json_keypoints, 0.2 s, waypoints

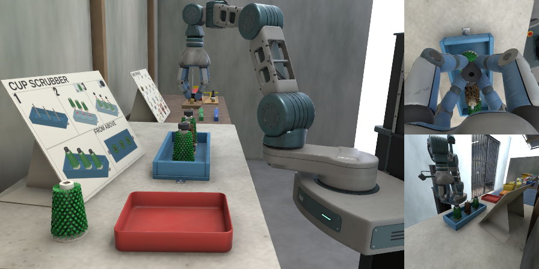R 355 -455 187, 0 0 -100, -39 92 1, 23, tips 0 -21 156, 21 0 157, 0 21 156, -22 0 156. Base. Camera 640 713 329, -26 -94 -23, -97 26 2
{"arm": {"points": [355.1, -455.8, 306.5, 363.3, -475.3, 186.4, 346.3, -435.3, 186.6], "thumb": [0.0, -21.0, 156.2], "index": [20.6, 0.0, 156.6], "middle": [0.0, 21.5, 156.2], "ring": [-21.7, 0.0, 156.4]}, "base": [0.0, 0.0, 0.000]}

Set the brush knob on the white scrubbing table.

{"arm": {"points": [343.0, -487.4, 307.4, 348.1, -501.0, 187.5, 337.7, -474.6, 187.4], "thumb": [0.0, -5.8, 148.6], "index": [-4.4, 0.0, 142.0], "middle": [0.0, -3.3, 142.6], "ring": [3.3, 0.0, 141.9]}, "base": [0.2, 0.0, 0.000]}
